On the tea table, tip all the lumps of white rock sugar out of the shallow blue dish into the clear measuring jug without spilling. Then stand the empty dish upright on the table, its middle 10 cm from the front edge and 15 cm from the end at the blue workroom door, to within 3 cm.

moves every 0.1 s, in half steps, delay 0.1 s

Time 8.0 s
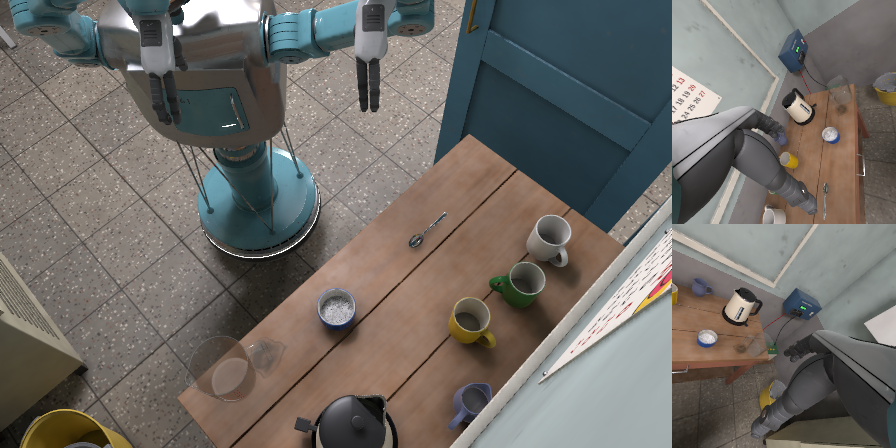C563 R426690412500600500498500400096t515488623i521606624m504606625e362674450 L508689415500600500501500600096t515512623i521394624m504394625e531702471

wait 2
L499502496
L496504491
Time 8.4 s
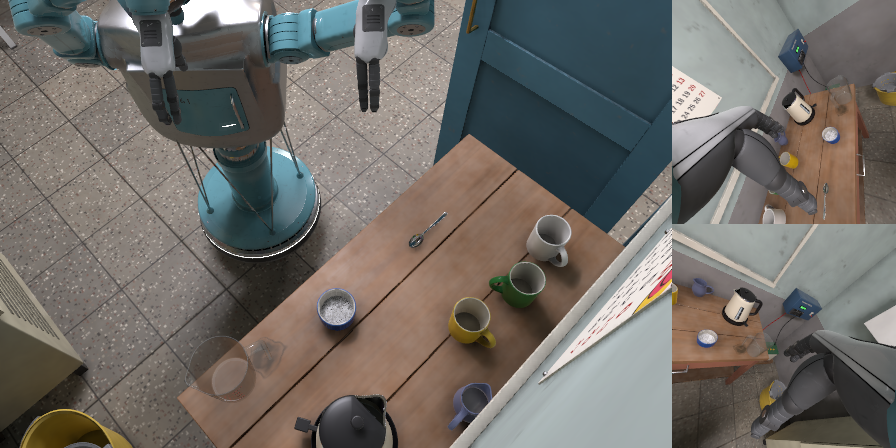C563 R426690412500600500498500400096t515488623i521606624m504606625e362675450 L508689415500600500501500600096t515512623i521394624m504394625e531702471

L493506484498498502500
L491506477
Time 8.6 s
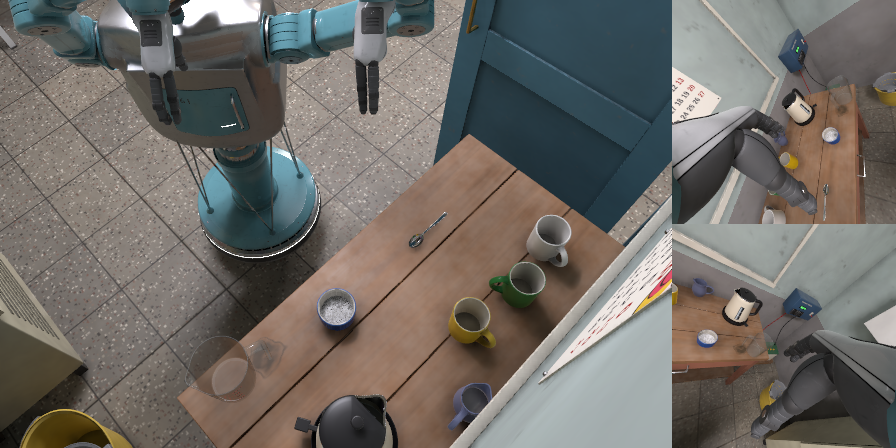C563 R426690412500600500499500400096t515488623i521606624m504606625e362674450 L508690414500600500501500600096t515512623i521394624m504394625e531702470

L490510471498498502500e498506481
L485514464497498503500e497510475
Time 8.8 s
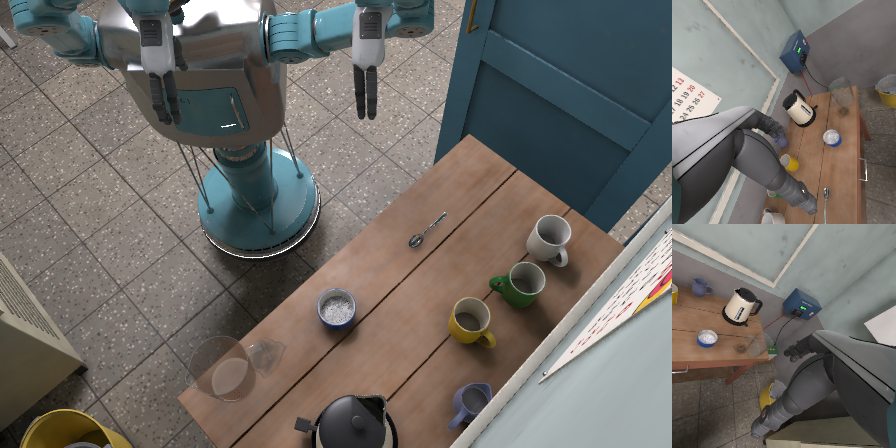C563 R426690412500600500499500400096t515488623i521606624m504606625e362675450 L507691411499600499500501600096t515512623i521394624m504394625e531702470

L484516460497498505500e497512477
L481518455497498505500e495512474
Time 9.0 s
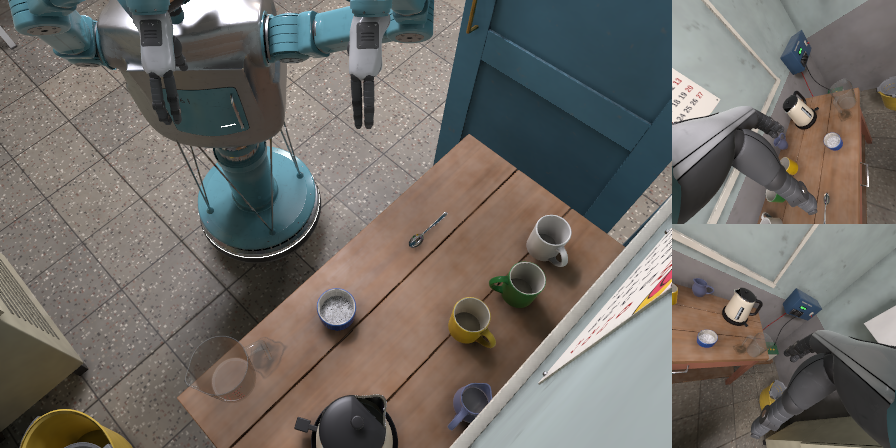C563 R426690412500600500499500400096t515488623i521606624m504606625e362674450 L505692407498600498500502600096t515512623i521394624m504394625e531703467

L478522450497498505500e496514472
L475526445495498505500e496518471
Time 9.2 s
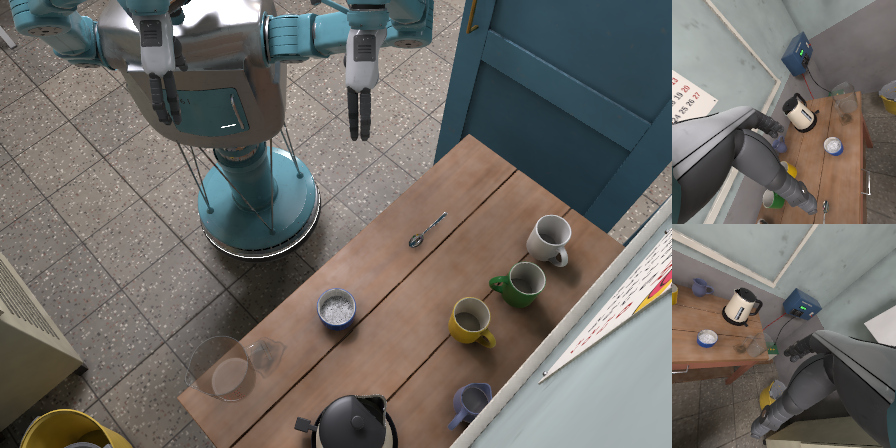C563 R426690412500600500499500400096t515488623i521606624m504606625e362675450 L503694402496600497499503600096t515512623i521394624m504394625e530704464

L472532443494498507500e497522469
L471536438494498509500e497526469
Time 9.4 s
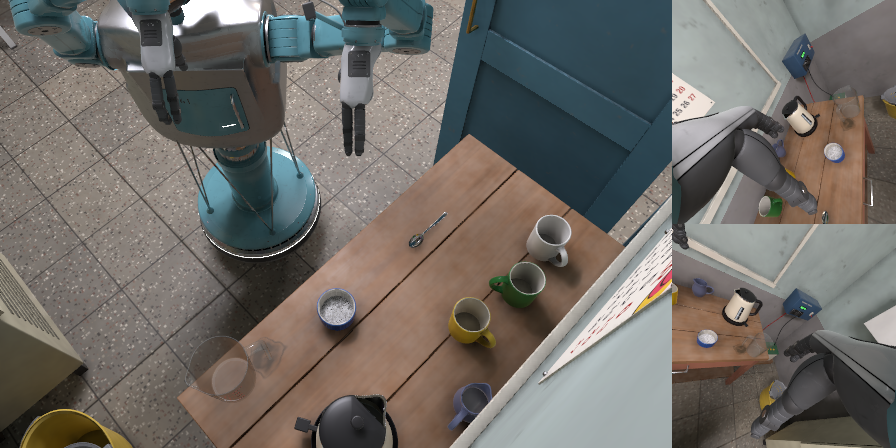C563 R426690412500600500499500400096t515488623i521606624m504606625e362675450 L500697396494600495498505600096t515512623i521394624m504394625e530706461

L471540436494498511500e497528469
L469544438493498513500e496536464
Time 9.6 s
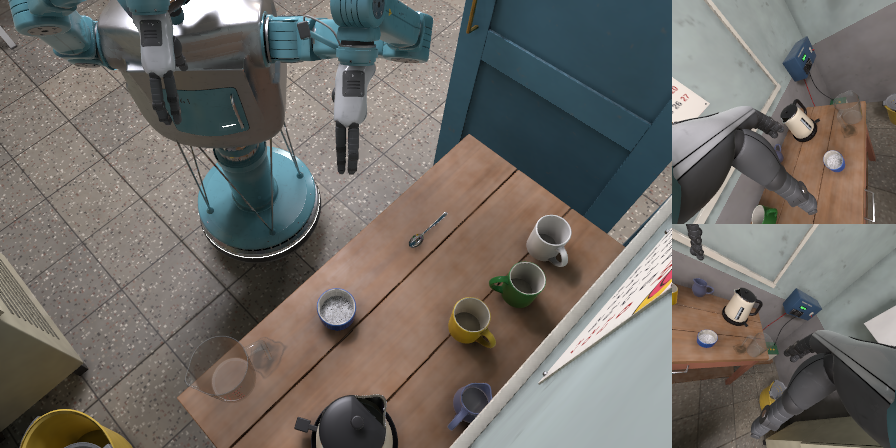C563 R426690412500600500499500400096t515488623i521606624m504606625e362675450 L497701389490599493497507600096t515512623i521394624m504394625e529708457

L467548437495496515500e496542464
L465552435494496517500e495544466
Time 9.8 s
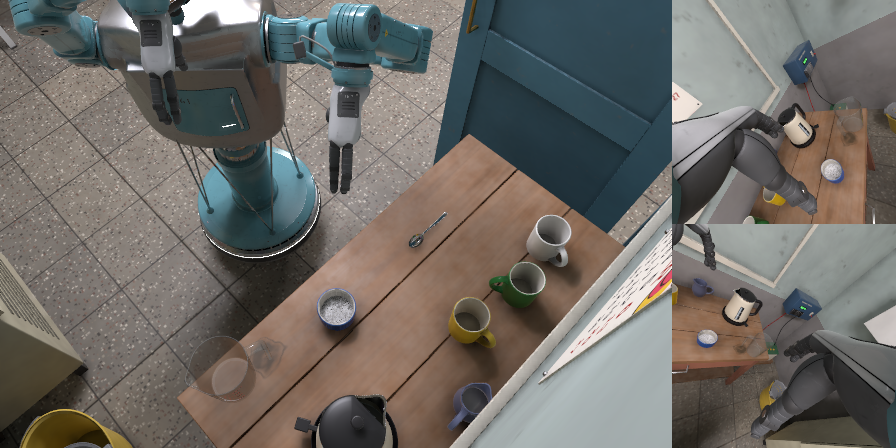C563 R426690412500600500499500400096t515488623i521606624m504606625e362675450 L494706383486599490496509599096t515512623i521394624m504394625e529712454

L465556437494496517500e496548471
Re500502500 L466560441494496519500e496554472
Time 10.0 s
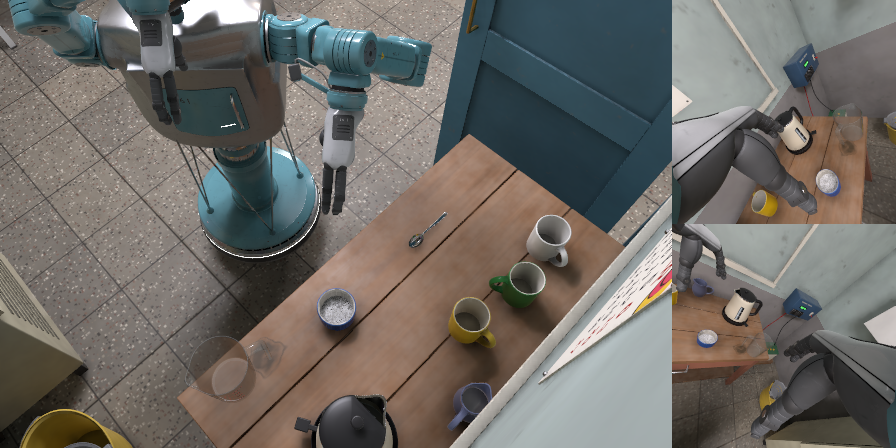C563 R426690412500600500499500400096t515488623i521606624m504606625e362674450 L490712375480597488493511599096t515512623i521394624m504394625e528716450

L465564443493496521500e495560474
L467566446493496523500e497564479
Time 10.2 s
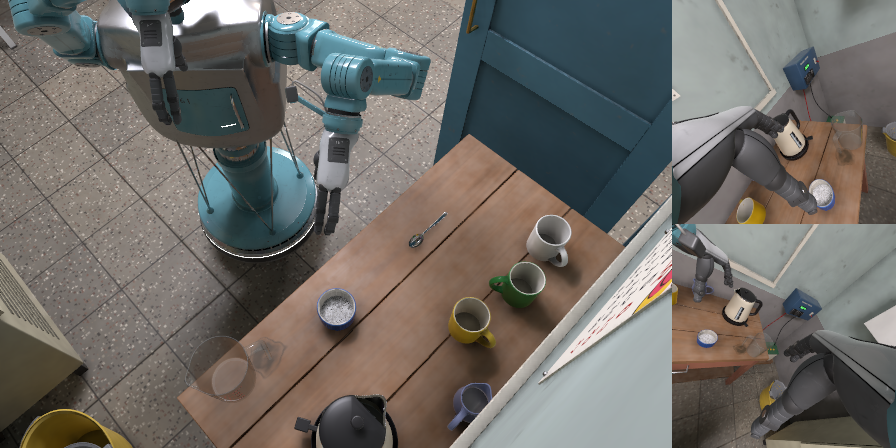C563 R426690412500600500499500400096t515488623i521606624m504606625e362674450 L486718369473595486491512599096t515512623i521394624m504394625e528722447

L472568451495494523500e494566482
L475570456494492525500e494570489
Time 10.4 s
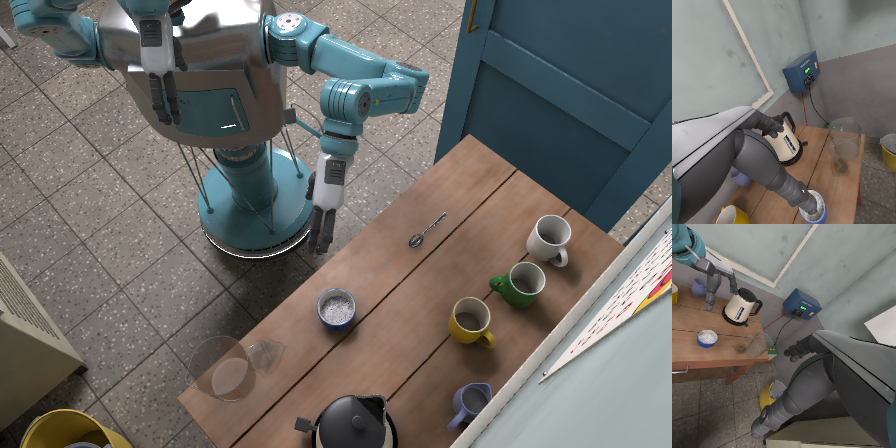C563 R426690412500600500499500400096t515488623i521606624m504606625e362675450 L482726363465592483488514598096t515512623i521394624m504394625e527728444

L478572460494492527500e498568498
L483576464496490528500e498572502
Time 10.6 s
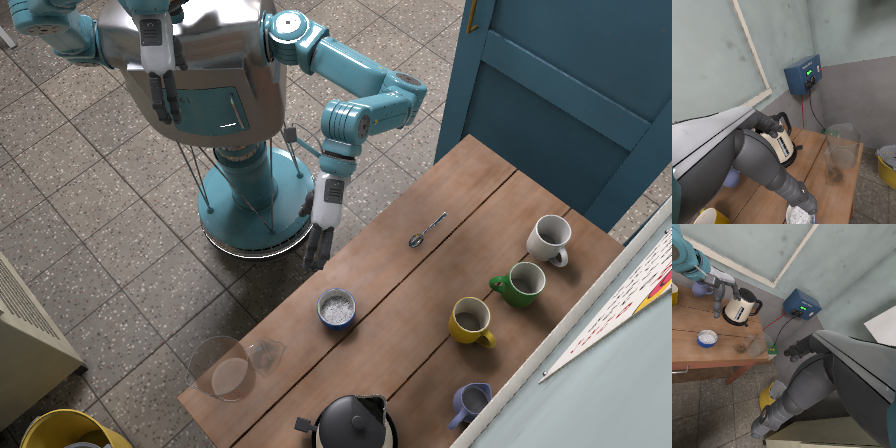C563 R426690412500600500499500400096t515488623i521606624m504606625e362674450 L479733359457588480484514598096t515512623i521394624m504394625e526736443

L489576467496488528500e495572505
L493574476496488526500e497572514
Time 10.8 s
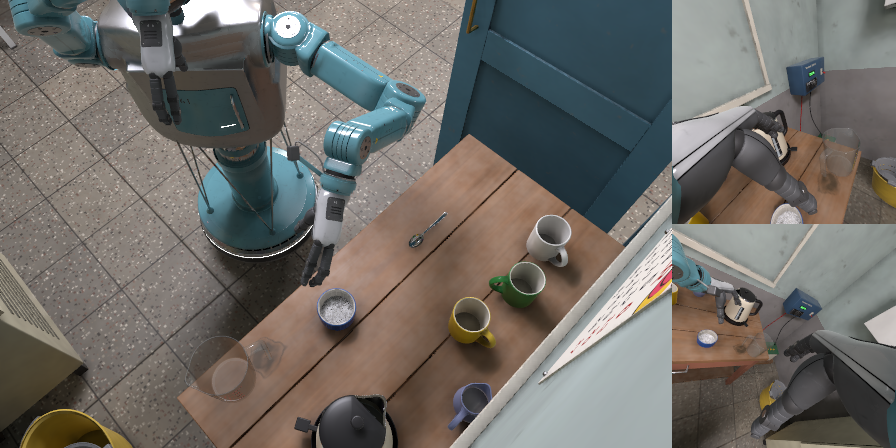C563 R426690412500600500499500400096t515488623i521606624m504606625e362675450 L477741354449583477479514597096t515512623i521394624m504394625e526743443

L500574484496488526500e496572520
L505574485496486526500e497570524
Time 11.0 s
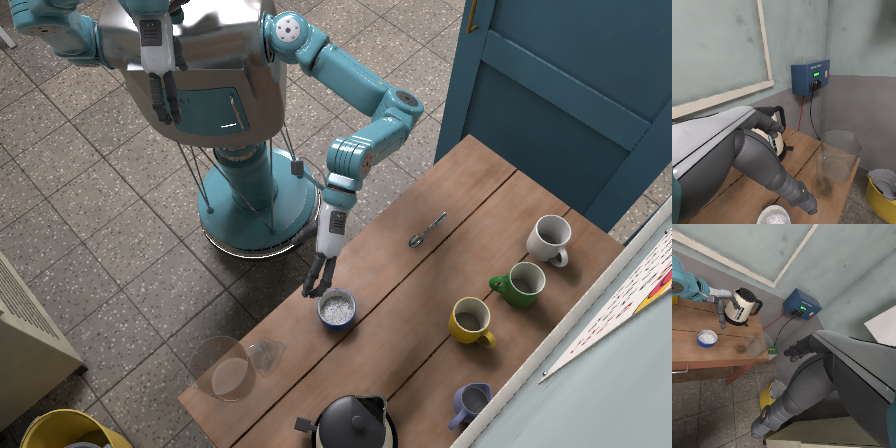C563 R426690412500600500499500400096t515488623i521606624m504606625e362674450 L476748352442577473473513596096t515512623i521394624m504394625e526751444

L510572490496484526500e497566530
L517570496497484524500e496564536
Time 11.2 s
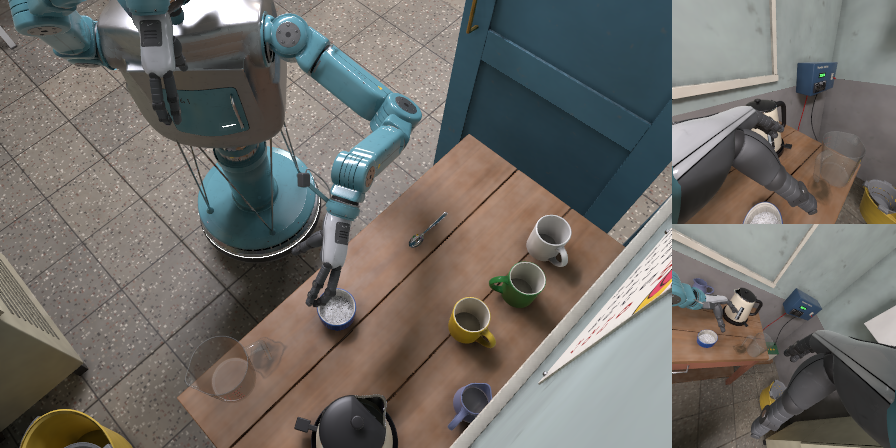C563 R426690412500600500499500400096t515488623i521606624m504606625e362674450 L477756350437571469467511594096t515512623i521394624m504394625e525759446

L522568501497484522500e495560540
L527568506498482520500e496554544
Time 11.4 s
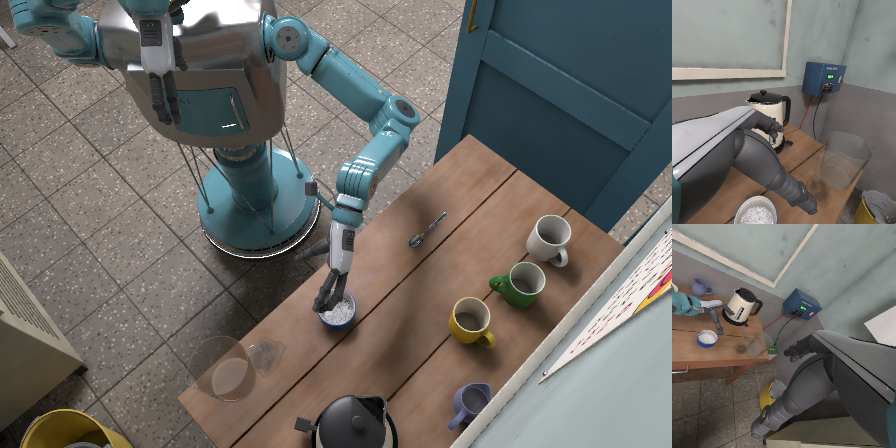C563 R426690412500600500499500400096t515488623i521606624m504606625e362674450 L479763350433565464461510591096t515512623i521394624m504394625e525765450

L530566511498482520500e498550547
L531560515498482518500e499544549
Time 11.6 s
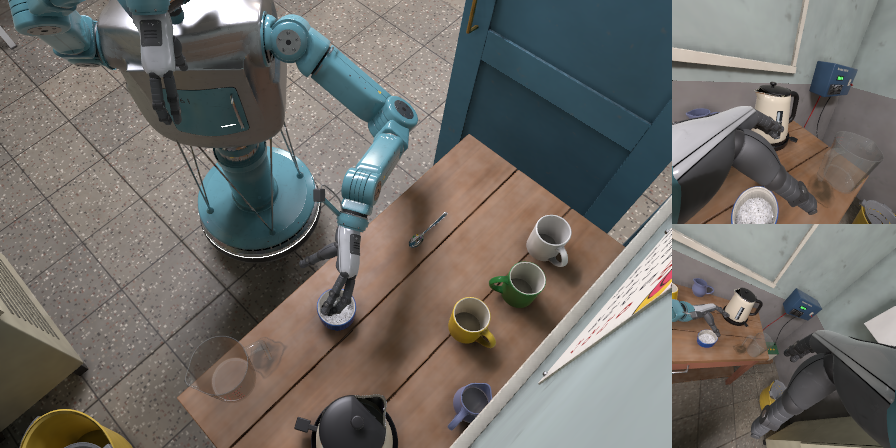C563 R426690412500600500499500400096t515488623i521606624m504606625e362674450 L482770350431559459454507588096t515512623i521394624m504394625e525771455

L535556518498484516500e497540549
L536552520497484514500
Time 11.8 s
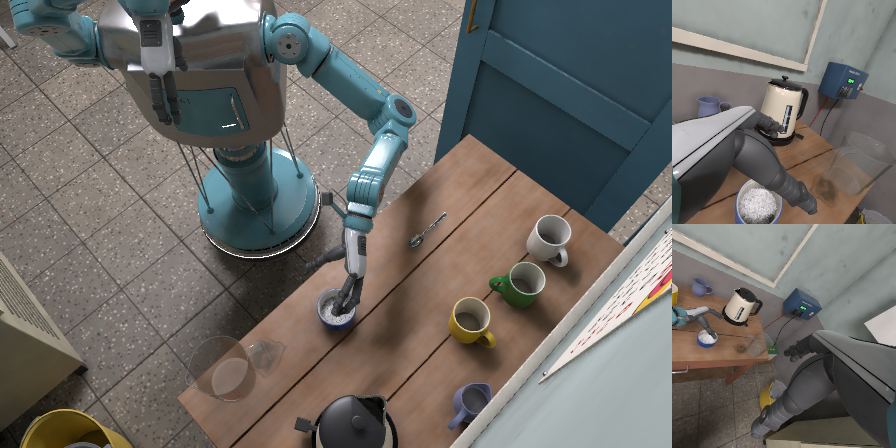C563 R426690412500600500499500400096t515488623i521606624m504606625e362675450 L485776352430554454448505585096t515512623i521394624m504394625e524776460

L536550522497484512500
L536546524498486510500
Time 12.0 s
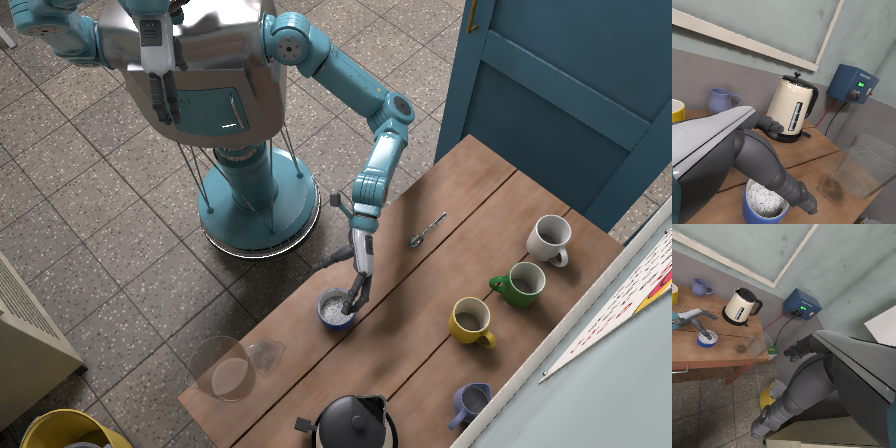C563 R426690412500600500499500400096t515488623i521606624m504606625e362675450 L490781354430550449443503582096t515512623i521394624m504394625e524780466

L535540526498486508500
L533534526499486506500
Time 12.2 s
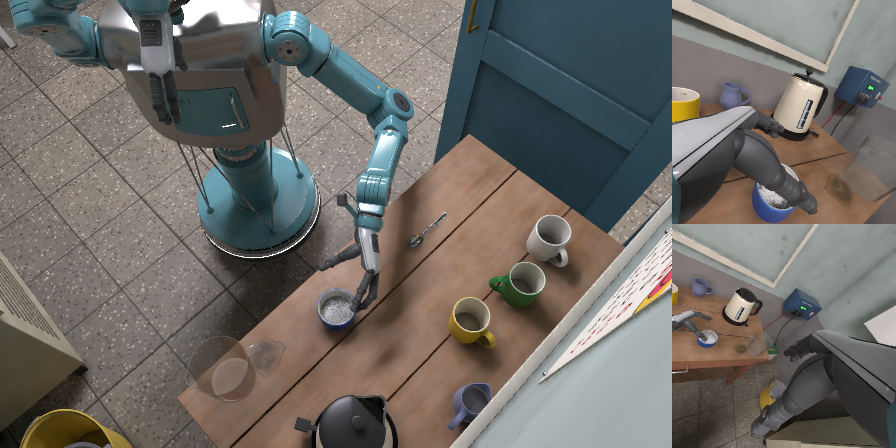C563 R426690412500600500499500400096t515488623i521606624m504606625e362675450 L493786357431547445439502579096t515512623i521394624m504394625e524783471

L531530525497488503500
L528528523497490503500e502506537
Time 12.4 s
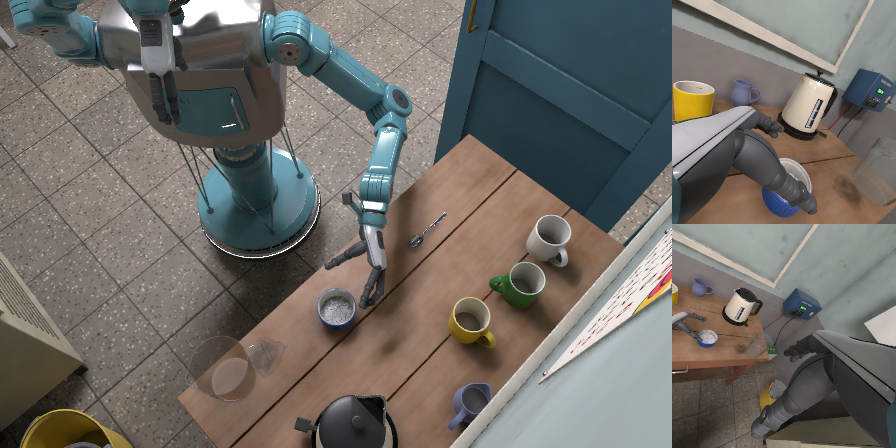C563 R426690412500600500499500400096t515488623i521606624m504606625e362675450 L497789360433545441435501576096t515512623i521394624m504394625e523785476

L524524522499492504500e503502531
L522518519499494504500e502502527
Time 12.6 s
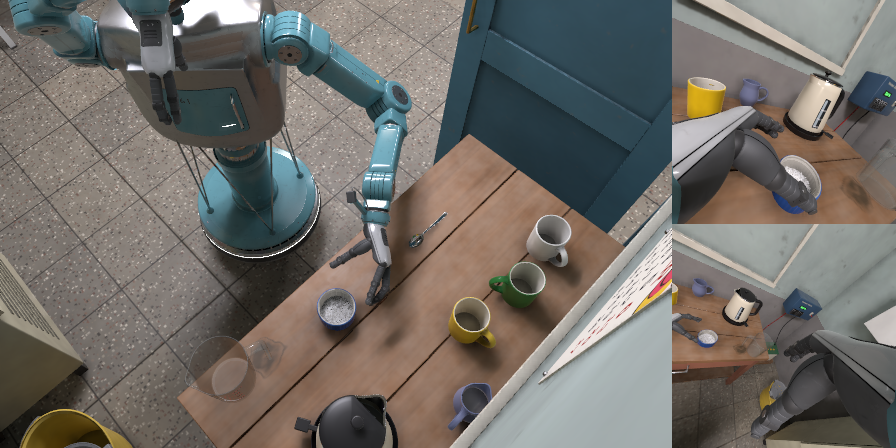C563 R426690412500600500499500400096t515488623i521606624m504606625e362674450 L500792362434544439432501573096t515512623i521394624m504394625e523786480

L517516516500494502500e499504522
L514510511
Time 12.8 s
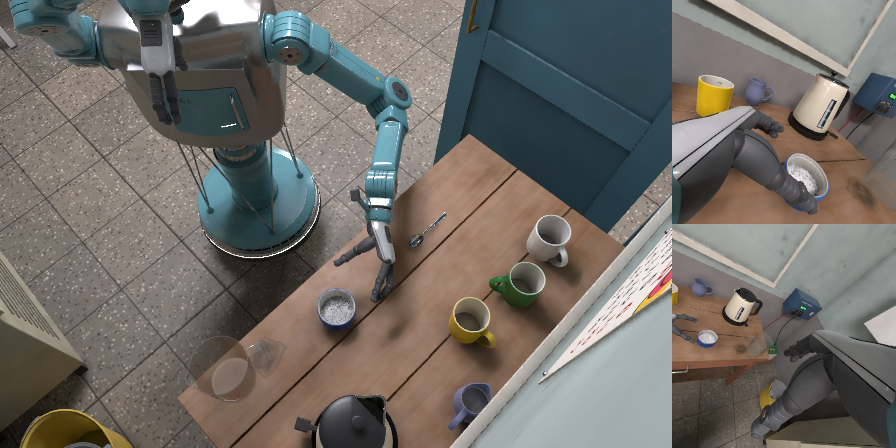C563 R426690412500600500499500400096t515488623i521606624m504606625e362674450 L502794364435543437430500572096t515512623i521394624m504394625e524786483

L508508508500498500500
L505504505
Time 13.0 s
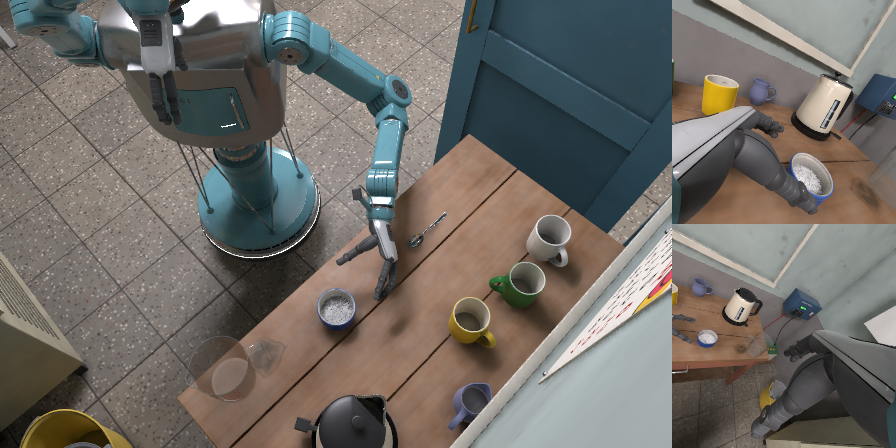C563 R426690412500600500499500400096t515488623i521606624m504606625e362674450 L504795365436543436430500571096t515512623i521394624m504394625e524786485

hold
L500500500
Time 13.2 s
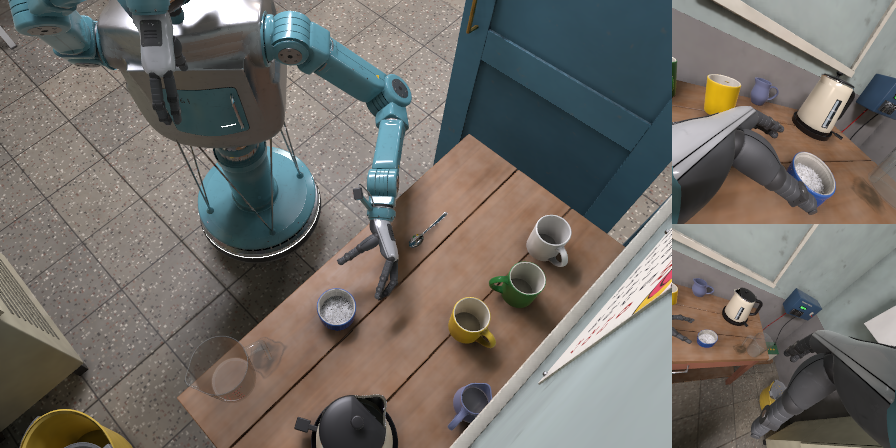C563 R426690412500600500499500400096t515488623i521606624m504606625e362674450 L504795365436543436429500571096t515512623i521394624m504394625e524786485

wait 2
L493512494
L485524486
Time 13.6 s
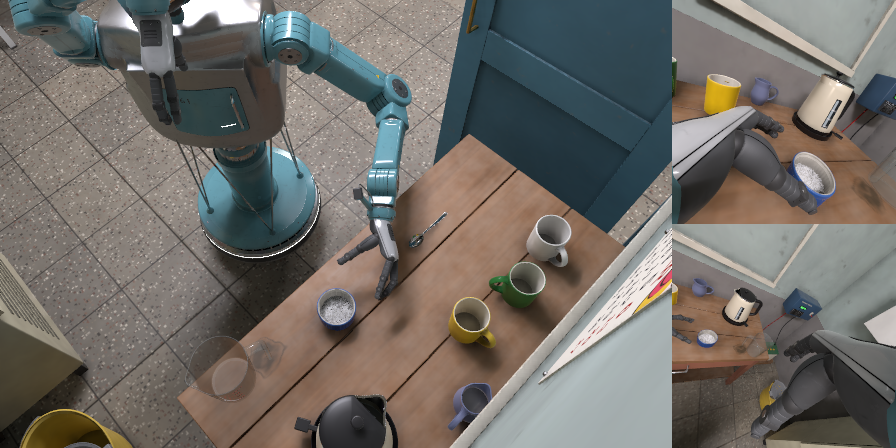C563 R426690412500600500499500400096t515488623i521606624m504606625e362674450 L504795365436543436429500571096t515512623i521394624m504394625e524786485

L473536476
L466542470
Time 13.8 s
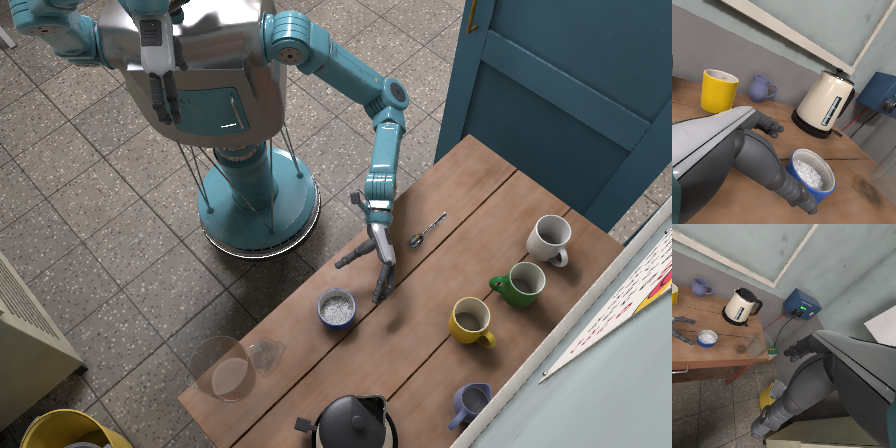C563 R426690412500600500499500400096t515488623i521606624m504606625e362674450 L502799363436543436429500571096t515512623i521394624m504394625e522788484

L463540465
L463536463
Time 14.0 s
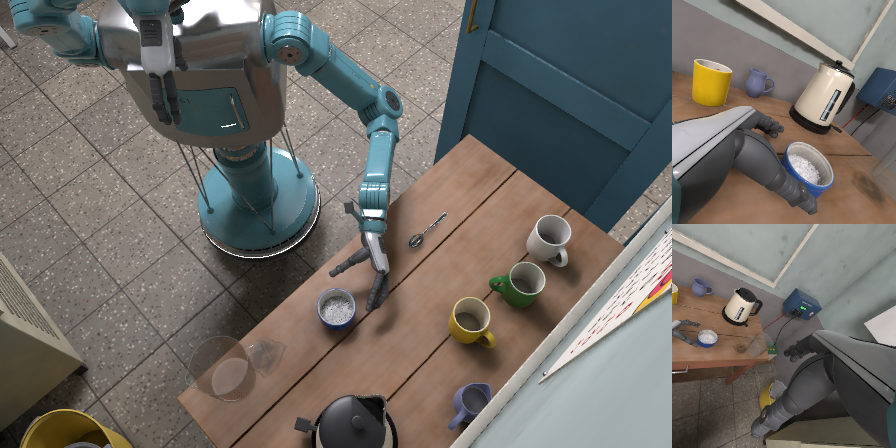C563 R426690412500600500499500400096t515488623i521606624m504606625e362674450 L498803360436543436429500571096t515512623i521394624m504394625e518791481

L466526468
L471518473
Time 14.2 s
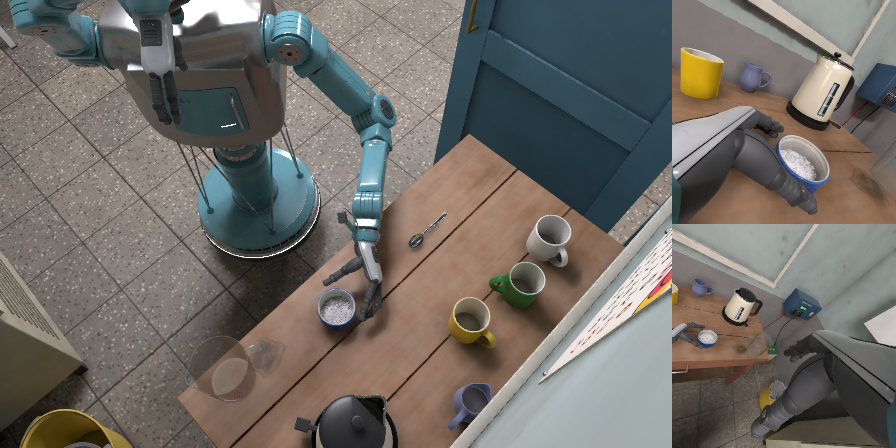C563 R426690412500600500499500400096t515488623i521606624m504606625e362674450 L494807356436543436429500571096t515512623i521394624m504394625e514794477

L480512481
L488508487
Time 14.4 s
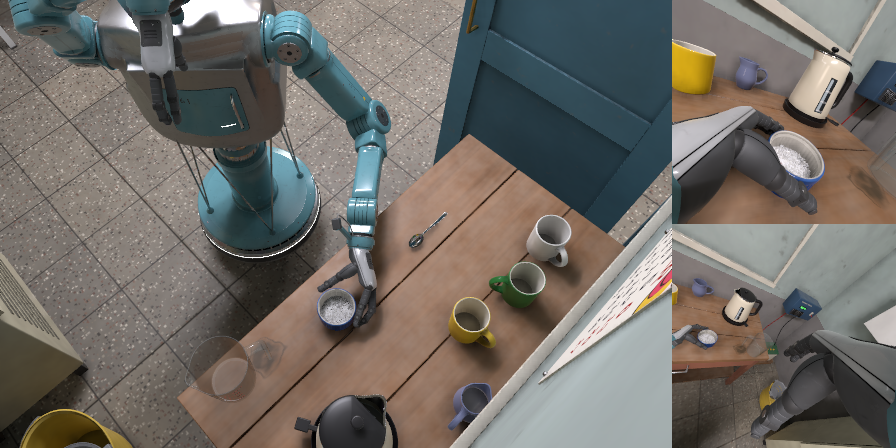C563 R426690412500600500499500400096t515488623i521606624m504606625e362674450 L491808353436543436429500571096t515512623i521394624m504394625e511796474

L495504495
hold
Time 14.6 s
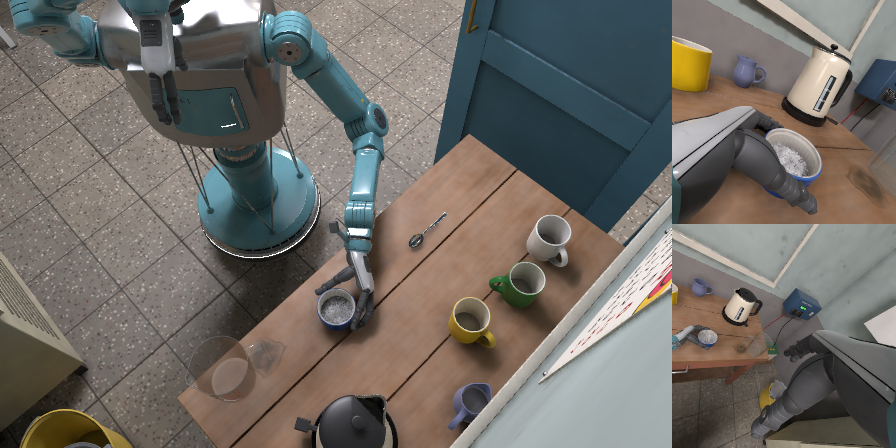C563 R426690412500600500499500400096t515488623i521606624m504606625e362674450 L490809352436543436429500571096t515512623i521394624m504394625e509797473

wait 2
Lt500495501i500505501m500506500
Lt500489501i500511501m500511500
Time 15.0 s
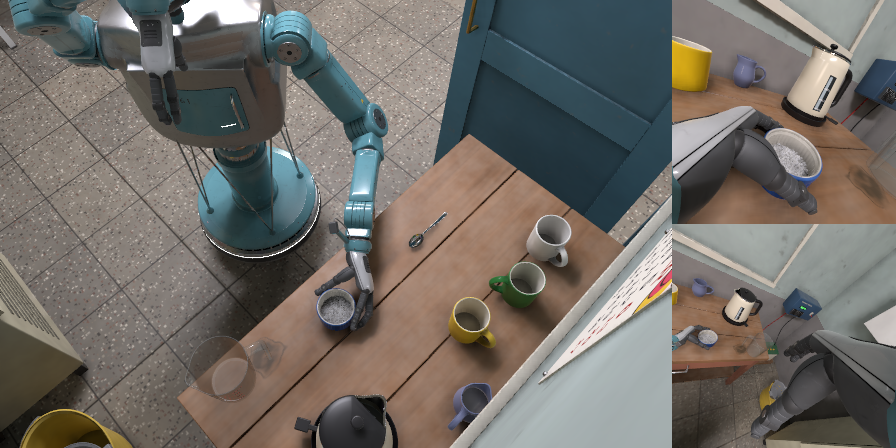C563 R426690412500600500499500400096t515488623i521606624m504606625e362674450 L490809352436543436429500571096t515512623i521394624m504394625e509797472

Lt500489501i500512501m500512500
Lt500489500i500511500m500511500
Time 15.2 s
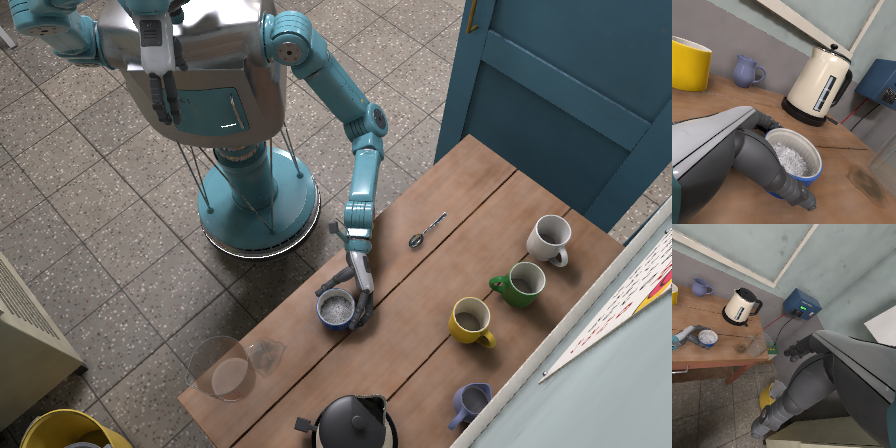C563 R426690412500600500499500400096t515488623i521606624m504606625e362674450 L490809352436543436429500571092t515507624i521400625m504399625e509797472

Lt500487502i500507502m500501500
L500498500t501470501i499516502m500505500
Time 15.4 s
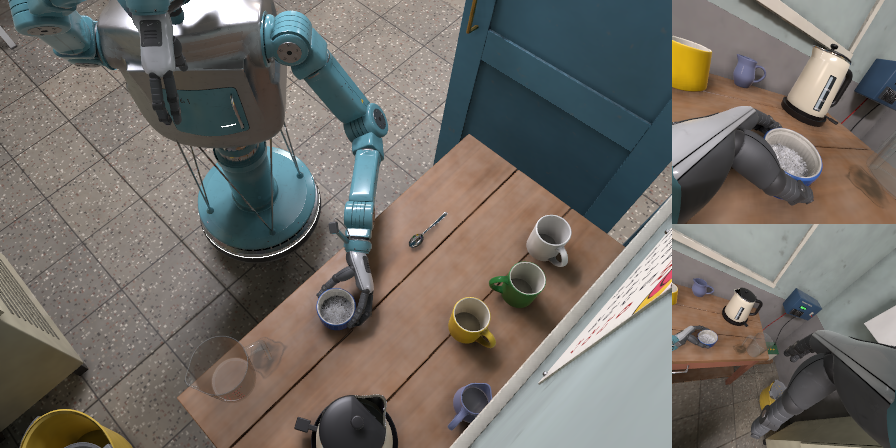C563 R426690412500600500499500400096t515488623i521606624m504606625e362674450 L490809352436543436429500571083t515503624i521405625m504405625e509797472

Lt502457499i499525502m500510500
Li499527501
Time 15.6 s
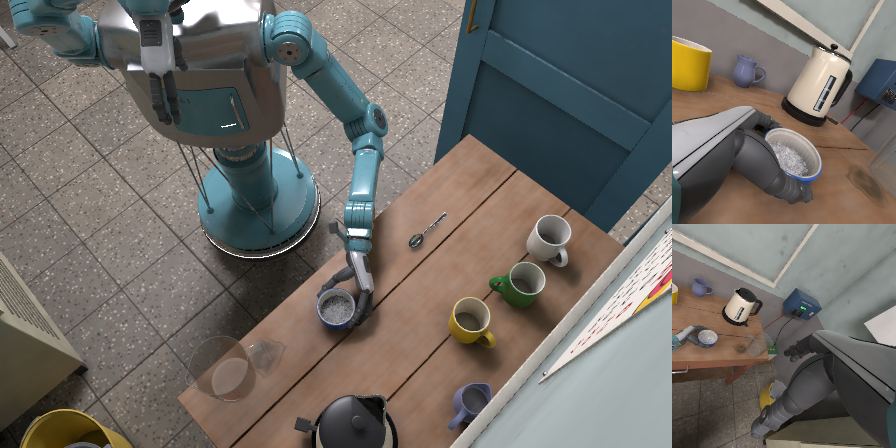C563 R426690412500600500499500400096t515488623i521606624m504606625e362674450 L490809352436543436429500571082t515501625i521404626m504404625e509797472

L500494500t502458495i500531499m500515499
L500484500
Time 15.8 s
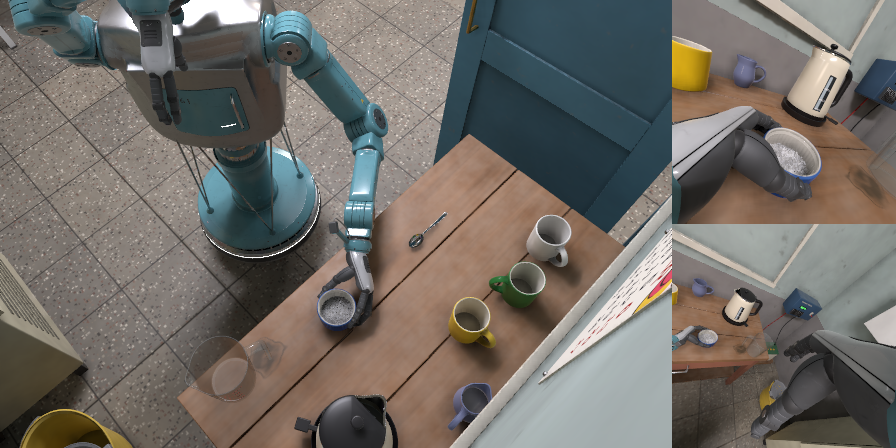C563 R426690412500600500499500400096t515488623i521606624m504606625e362674450 L490809352436543436429500571081t515499625i521403626m504404625e509797472

L500468498t503459495
L498450498
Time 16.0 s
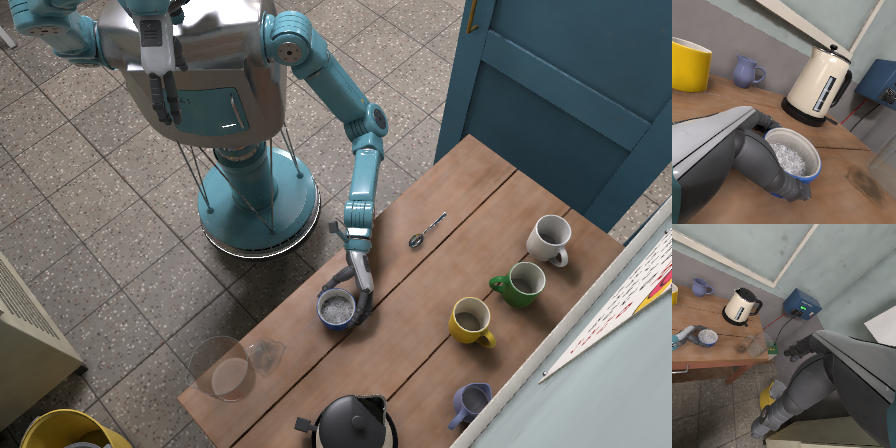C563 R426690412500600500499500400096t515488623i521606624m504606625e362674450 L490808352436543436429500571080t514500625i521404626m504405625e509797472

L495434495
L490420490
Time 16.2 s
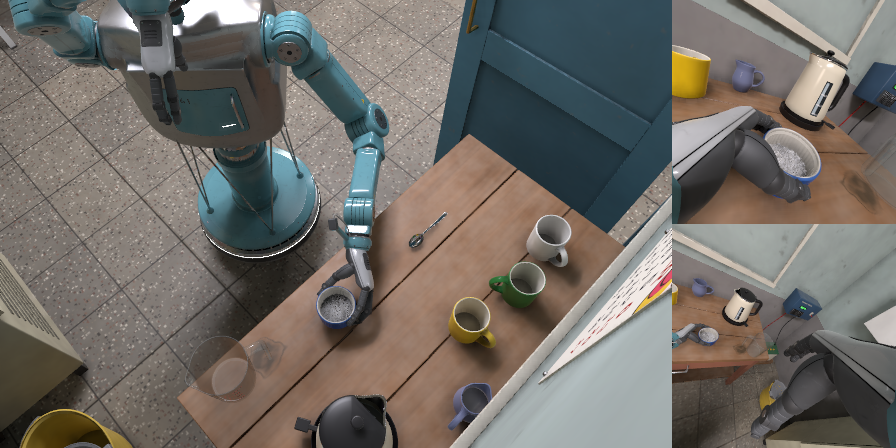C563 R426690412500600500499500400096t515488623i521606624m504606625e362674450 L490803352436543436429500571080t513500625i521404626m504405625e510796472

L483412482t505458495
L477412476e501480451
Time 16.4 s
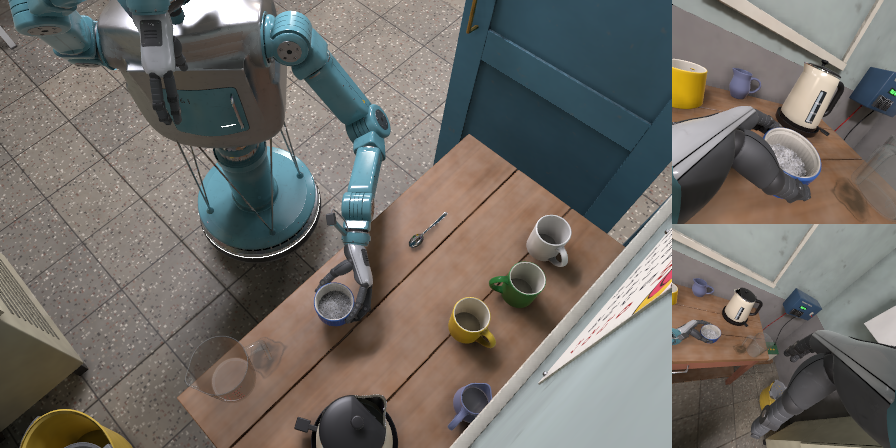C563 R426690412500600500499500400096t515488623i521606624m504606625e362674450 L489795351436543436429500571080t513500625i521404625m504405625e510795469

L470416469e493478441
L462422461e482478433
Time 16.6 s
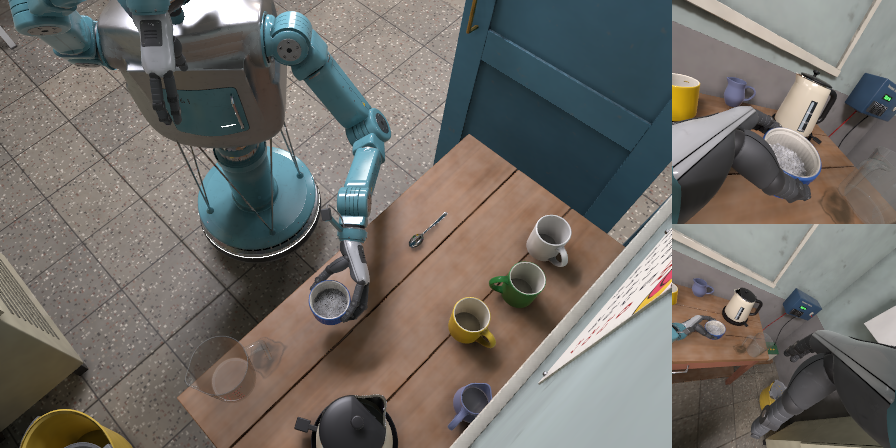C563 R426690412500600500499500400096t515488623i521606624m504606625e362674450 L487786348436543436429500571080t514500625i521404625m504405625e510793464

L453432453498500498500e471478428
L449442446496500489500
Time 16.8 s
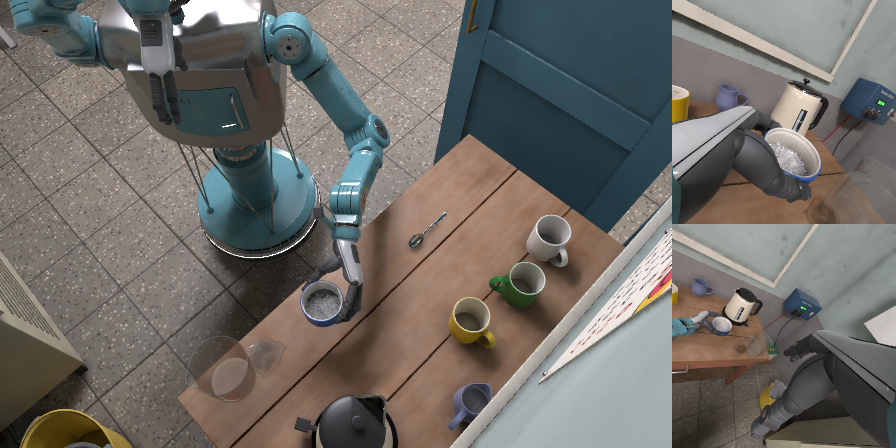C563 R426690412500600500499500400096t515488623i521606624m504606625e362674450 L483777344436543436429500571080t514500624i521404625m504405625e509791456

L445452443496500481500
L443464444495500474500
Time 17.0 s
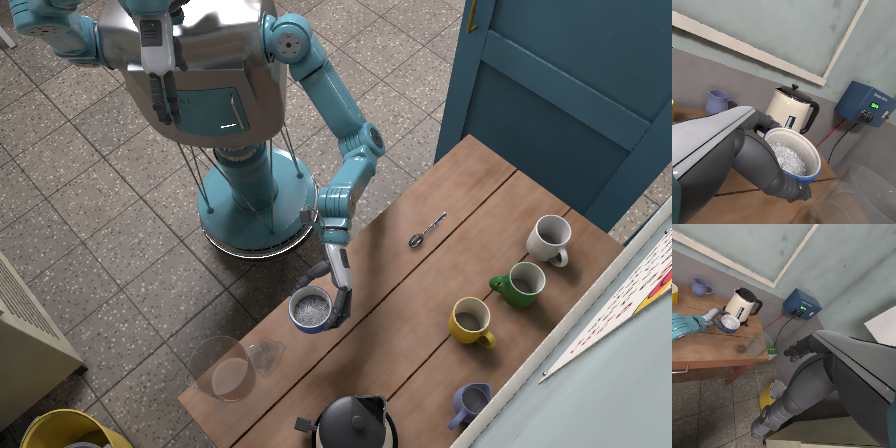C563 R426690412500600500499500400096t515488623i521606624m504606625e362675450 L477771338438544436429503571080t514500624i521404625m504405625e505788448

L444472447494500470500t505458495i499530499
L444480447493500468500
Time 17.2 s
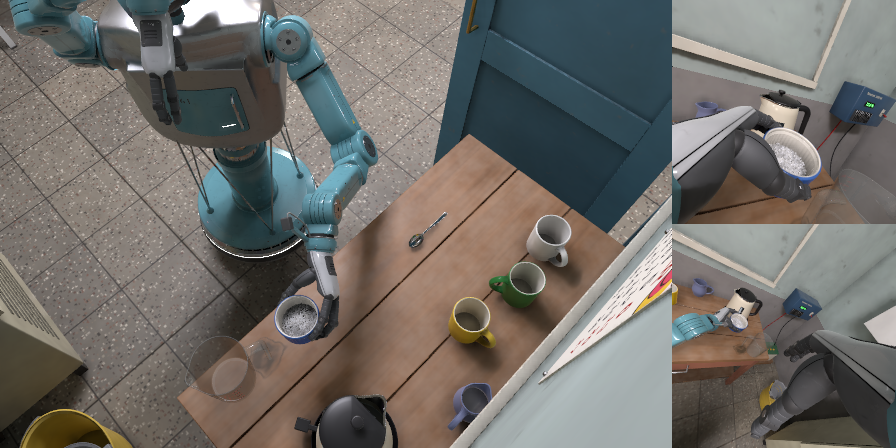C563 R426690412500600500499500400096t515488623i521606624m504606625e362674450 L472767332442549435430511571080t514500624i521404625m504405625e500785441

L444486447493500468500
L444490447495500468500
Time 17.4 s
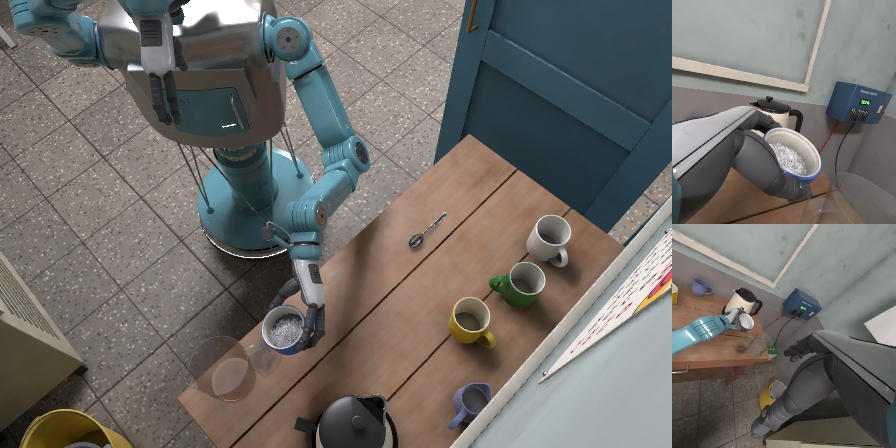C563 R426690412500600500499500400096t515488623i521606624m504606625e362675450 L466765326448554434432520570080t515500625i521404625m504405625e495782435

L448494450496500471500
L455498455495500476500
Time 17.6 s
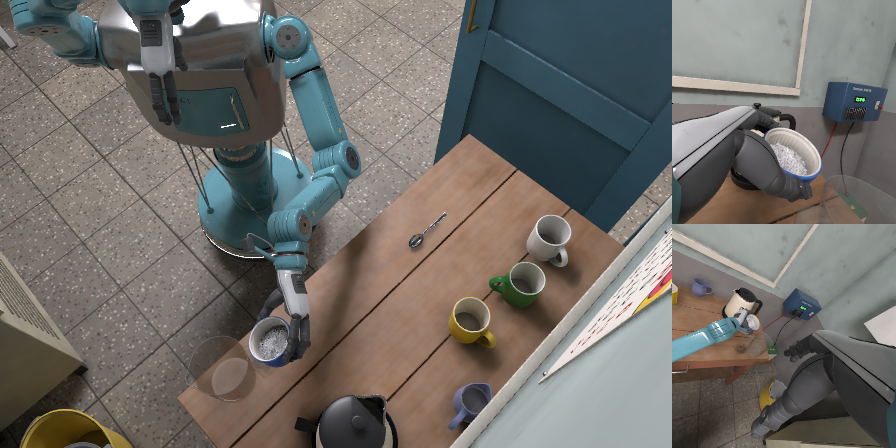C563 R426690412500600500499500400096t515488623i521606624m504606625e362675450 L460764320455559433435529570080t516500625i521404625m504405625e490778430

L465500466496500483500
L475500476498500489500
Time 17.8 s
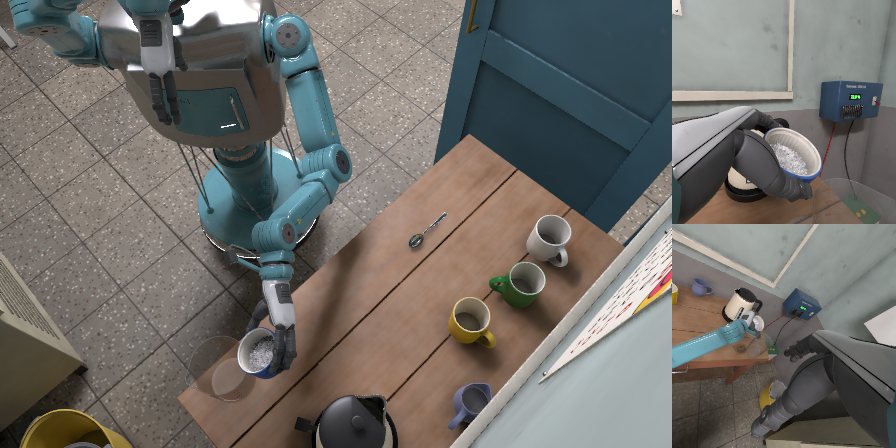C563 R426690412500600500499500400096t515488623i521606624m504606625e362675450 L455764315460562432438536569080t516500625i521404625m504405625e484775426

L485500484499500494500
L493500494
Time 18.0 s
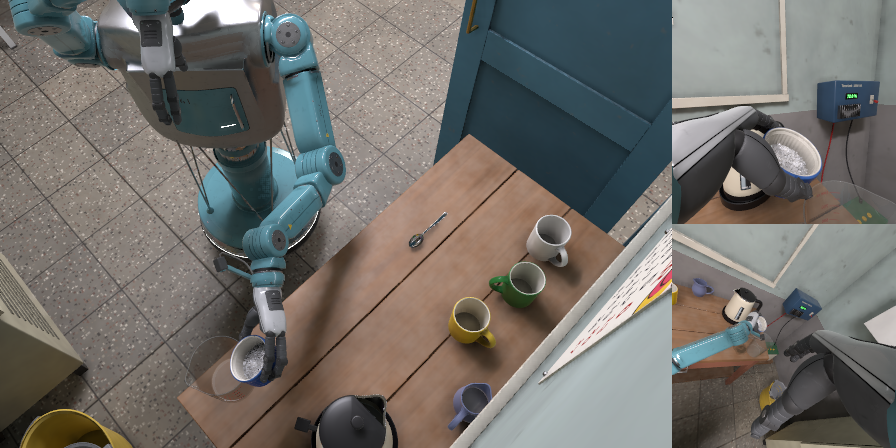C563 R426690412500600500499500400096t515488623i521606624m504606625e362675450 L453764312463563432440540569080t516500625i521404625m504405625e481773424

hold
hold
